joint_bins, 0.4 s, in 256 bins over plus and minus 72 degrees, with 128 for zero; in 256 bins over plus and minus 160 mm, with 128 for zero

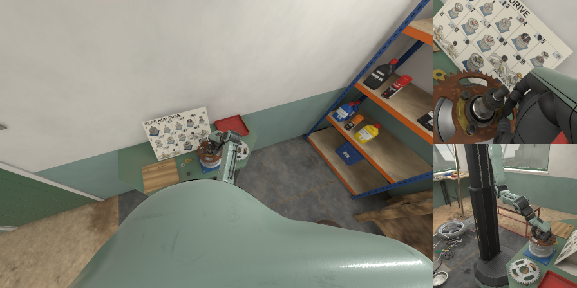R joints 25 11 89 27 -75 -48, 601 -135 144, 0 -1 -100, 93 37 0, 0, tips 23 41 128, 25 68 131, 8 52 83, -14 49 74. Torso joints 826. Base. Head -14 58. Camera 97 -17 993, 52 -13 -84, -24 -97 0

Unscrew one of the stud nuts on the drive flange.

131 146 102 144 101 71 0 128 128 128 128 128 128 128 128 125 128 129 126 128 128 128 128 128 128
